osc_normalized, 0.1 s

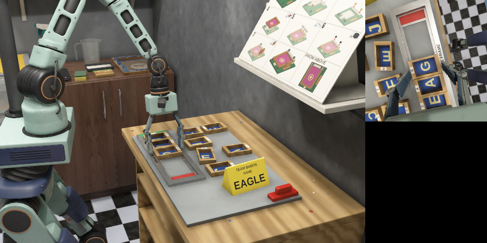R 408 13 42, 6 -19 -98, -98 -20 -2, 96. Camera 256 -1281 723, 15 90 -41, 99 -16 0

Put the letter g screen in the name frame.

[0.002, 0.003, 0.044, 0.000, 0.000, 0.000, -0.51]
